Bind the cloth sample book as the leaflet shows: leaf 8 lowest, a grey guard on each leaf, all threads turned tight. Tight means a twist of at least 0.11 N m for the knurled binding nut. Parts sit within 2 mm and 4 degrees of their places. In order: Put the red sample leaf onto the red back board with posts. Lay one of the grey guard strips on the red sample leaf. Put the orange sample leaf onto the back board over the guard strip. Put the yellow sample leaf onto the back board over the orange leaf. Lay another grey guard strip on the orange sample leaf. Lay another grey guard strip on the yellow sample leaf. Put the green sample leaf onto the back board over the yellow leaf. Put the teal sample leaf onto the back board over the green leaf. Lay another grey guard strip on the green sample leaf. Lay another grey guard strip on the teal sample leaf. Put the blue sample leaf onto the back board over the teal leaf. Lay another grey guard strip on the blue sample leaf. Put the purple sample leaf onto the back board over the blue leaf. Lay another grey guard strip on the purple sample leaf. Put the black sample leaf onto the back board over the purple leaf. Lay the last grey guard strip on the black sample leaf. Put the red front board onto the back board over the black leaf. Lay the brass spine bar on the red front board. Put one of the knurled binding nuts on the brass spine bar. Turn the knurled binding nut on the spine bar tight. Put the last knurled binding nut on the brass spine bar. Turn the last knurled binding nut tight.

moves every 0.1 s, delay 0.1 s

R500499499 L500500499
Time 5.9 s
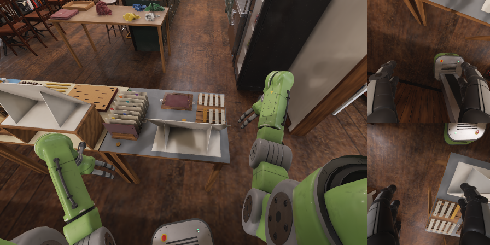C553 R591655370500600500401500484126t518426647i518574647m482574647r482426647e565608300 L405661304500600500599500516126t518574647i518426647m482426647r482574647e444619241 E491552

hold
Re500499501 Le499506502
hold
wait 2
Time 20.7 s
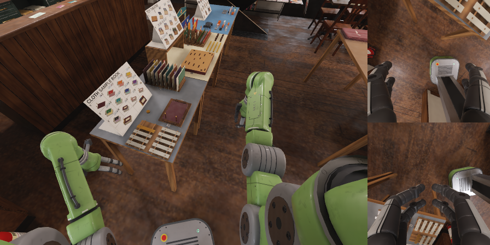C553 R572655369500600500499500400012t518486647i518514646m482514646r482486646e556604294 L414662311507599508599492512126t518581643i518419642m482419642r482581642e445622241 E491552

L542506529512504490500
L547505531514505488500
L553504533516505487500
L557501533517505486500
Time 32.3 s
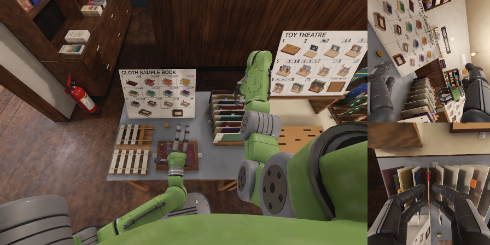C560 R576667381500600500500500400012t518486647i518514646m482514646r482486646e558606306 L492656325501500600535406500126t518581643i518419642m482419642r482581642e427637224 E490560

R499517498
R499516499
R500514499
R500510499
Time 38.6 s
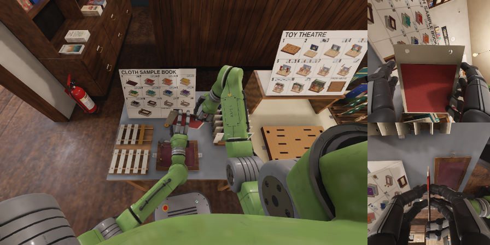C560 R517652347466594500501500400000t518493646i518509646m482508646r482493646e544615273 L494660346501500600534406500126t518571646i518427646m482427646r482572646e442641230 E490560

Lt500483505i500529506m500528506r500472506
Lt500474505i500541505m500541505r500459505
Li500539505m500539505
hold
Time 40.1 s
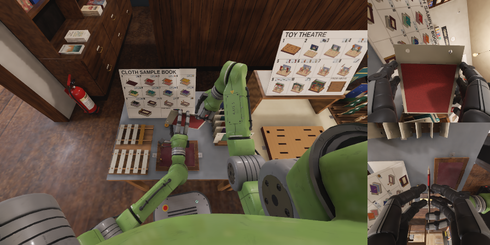C560 R522646347467595500501501400010t518487646i518513646m482513646r482488647e545611274 L494661346500501600533406501124t518570648i518430647m482430647r482570647e442641230 E490560

R542505503499500490500e505495505 L497509489484497497500e498496499
R547516505500500487500r500499500 L497510485476496496500
R550523505500500486500 L497511482471495495500
R551523506500500485500 L497510482469495494500
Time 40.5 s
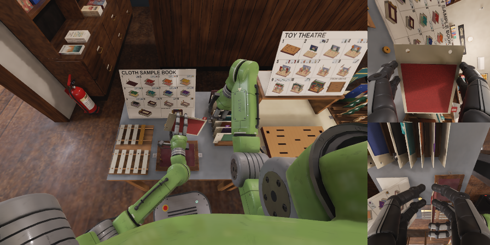C560 R541652349482598500501500400011t518486646i518514646m482514646r482486647e547611275 L492667341495531595528409531124t518570648i518430647m482430647r482570647e439639228 E490560

R551524505500500486500 L497511482468495494500
R551523505501500488500t500499501 L497511482469495494500
R553521505501500491500e509504505 L497511483469494495500e507497506
R552518506 L497512483469494495500
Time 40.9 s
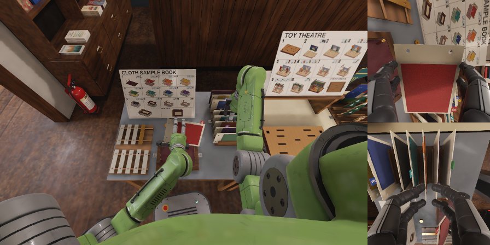C560 R562662352498600500501500400012t518486647i518514646m482514646r482486647e550613278 L491673333493568573518429568124t518570648i518430647m482430647r482570647e443636231 E490560

R544514504 L497513485469494495500
R532510503 L497515486471494495500
R518505501 L495518486473494495500
L494519486474495495500
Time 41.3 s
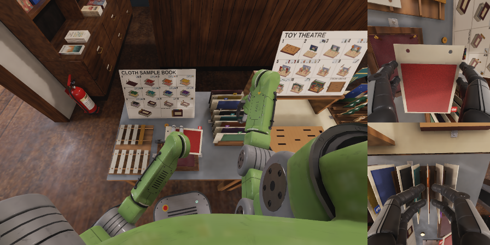C560 R576666353499600500501500400012t518485647i518514646m482514646r482486647e554614280 L490680326495592539508461592124t518570648i518430647m482430647r482570647e449634238 E490560

L494520487474495495500
L495520487476495496500
L497516490480496497500
L497512492486497498500
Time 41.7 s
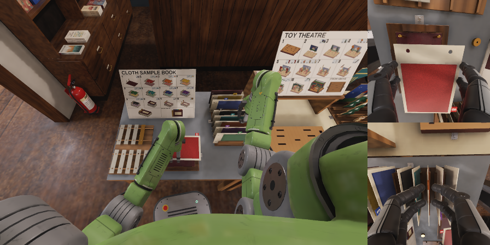C560 R576666353500600500501500400012t518485647i518514646m482514646r482486647e554614280 L489688320499600507501493600124t518570648i518430647m482430647r482570647e454633248 E490560

L498506495492499498500
hold
L499499499500500500500
hold
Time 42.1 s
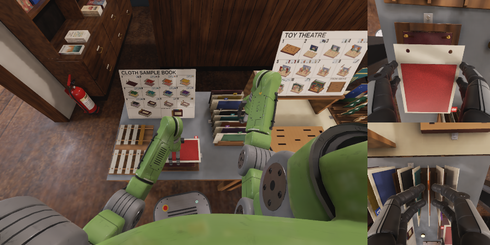C560 R576666353500600500501500400012t518485647i518514646m482514646r482486647e554614280 L488690319500600500500500600124t518570648i518430647m482430647r482570647e454632249 E490560

hold
hold
hold
R499500500 L499500500
hold
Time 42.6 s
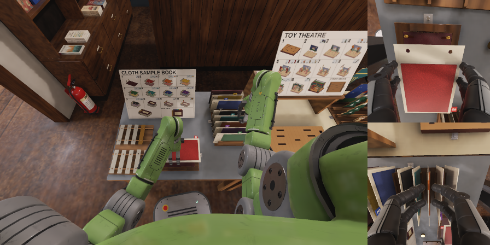C560 R576666353500600500501500400012t518485647i518514646m482514646r482486647e554614280 L488690319500600500499500600124t518570648i518430647m482430647r482570647e454632250 E490560

R498499499
hold
hold
L496499498
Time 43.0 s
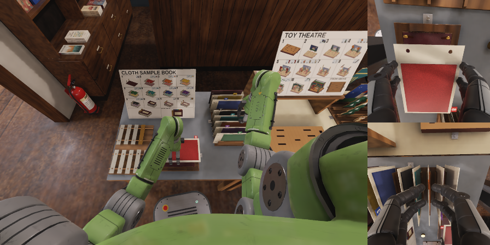C560 R576666354500600500501500400012t518485647i518514646m482514646r482486647e554614280 L488690319500600500499500600124t518570648i518430647m482430647r482570647e455632250 E490560

R500499499 L492499497
L487500496
L486501496
L488502496
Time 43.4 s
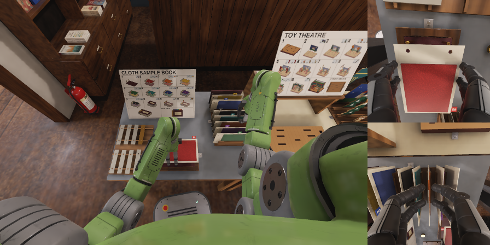C560 R576666354499600500501500400012t518485647i518514646m482514646r482486647e554614280 L484690318500600500499500600124t518570648i518430647m482430647r482570647e453632247 E490560

L492503497
L495504498
L498503499
hold
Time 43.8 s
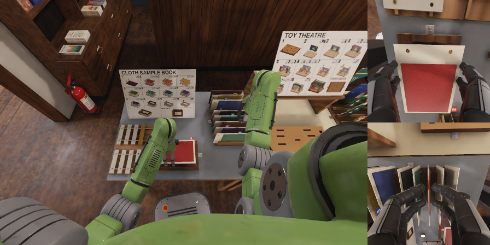C560 R576666354500600500501500400012t518485647i518514646m482514646r482486647e554614280 L482692318500600500499500600124t518570648i518430647m482430647r482570647e452633246 E490560

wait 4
Li500537505m500537505
L500499498
hold
hold
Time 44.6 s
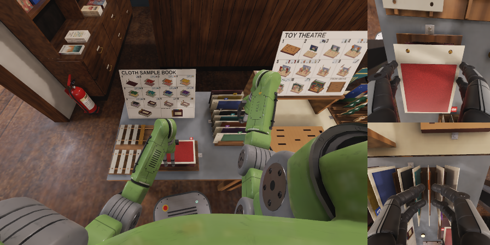C560 R576666354500600500501500400012t518485647i518514646m482514646r482486647e554614280 L482692318500600500499500600124t518570648i518430647m482430647r482570647e452633246 E490560

hold
L499501500500501500500
L499503500
L499505499
Re500501501 L500507499e500497500
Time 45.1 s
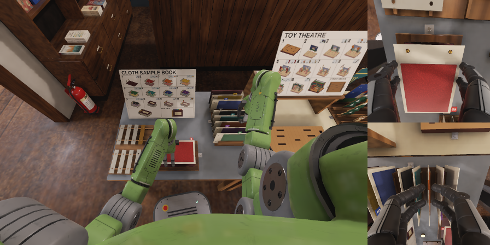C560 R576666354500600500501500400012t518485647i518514646m482514646r482486647e554614280 L482693318500600500500500600124t518570648i518430647m482430647r482570647e452633247 E490560

L500505499
L499502499
hold
hold
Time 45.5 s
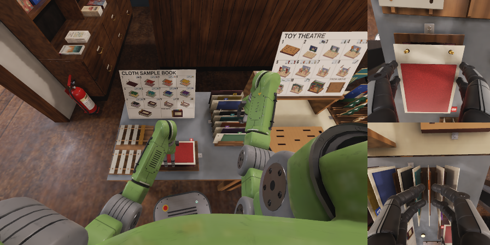C560 R576667354500600500501500400012t518485647i518514646m482514646r482486647e554615280 L482695318500600500500500600124t518570648i518430647m482430647r482570647e452633246 E490560

L500504499
L500509499
L499515499
L499517499
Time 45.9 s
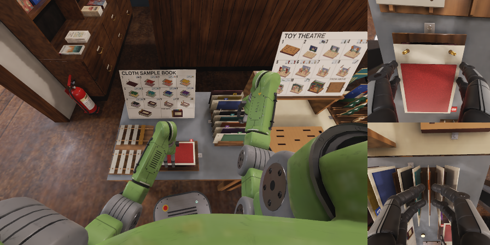C560 R576667354500600500501500400012t518485647i518514646m482514646r482486647e554615280 L482699318500600500500500600124t518570648i518430647m482430647r482570647e452634247 E490560

L500514499
L500508499
L499503499
hold
